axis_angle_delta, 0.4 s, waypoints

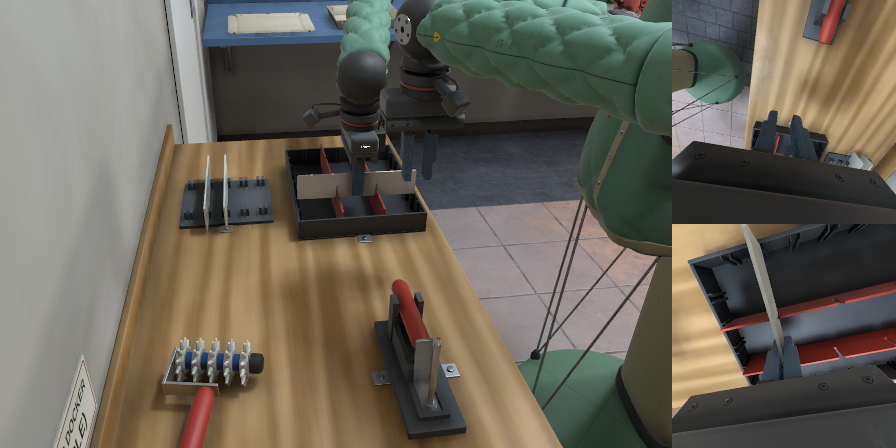R 650 137 917, 2 0 -100, 20 -98 0, 2. L 562 320 1043, 0 0 -100, 98 19 0, 20. Camera 645 1129 1436, 4 -86 -52, -100 -5 1

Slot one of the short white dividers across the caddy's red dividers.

right position: 0.0 -0.1 -2.9; rotation: 0.01 1.00 -0.07 0.7; gripper: 0.0
left position: 0.0 0.0 0.0; rotation: -0.32 0.95 -0.05 0.1
